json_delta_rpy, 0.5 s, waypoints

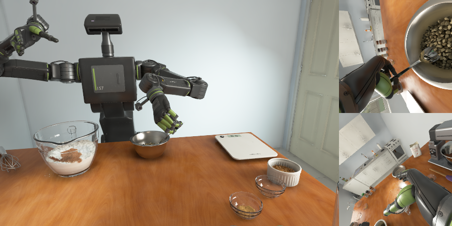R 426 -175 423, 58 71 -40, 73 -67 -13, 96, tips 15 -12 123, 21 106 124, 4 106 125, -13 107 122, -28 104 102. L 559 290 109, 22 71 -67, -91 39 12, 0, tips 17 -34 107, 19 -54 107, 6 -43 71, -11 -39 105, -21 -40 57. Camera 1262 172 383, -95 12 -28, 13 99 -2

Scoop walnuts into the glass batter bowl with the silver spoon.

{"right": {"position": {"x": 0.0, "y": -0.2, "z": 0.0}}, "left": {"position": {"x": -4.7, "y": -8.5, "z": -26.5}, "rotation": {"roll": -12.6, "pitch": 7.3, "yaw": -0.7}, "thumb": {"thumb_x": 0.1, "thumb_y": -3.8, "thumb_z": -2.1}, "index": {"index_x": 0.6, "index_y": 3.5, "index_z": -1.9}, "middle": {"middle_x": 0.1, "middle_y": 0.0, "middle_z": 0.4}, "ring": {"ring_x": 0.1, "ring_y": -0.6, "ring_z": 0.3}, "little": {"little_x": 0.1, "little_y": 0.0, "little_z": 0.0}}}
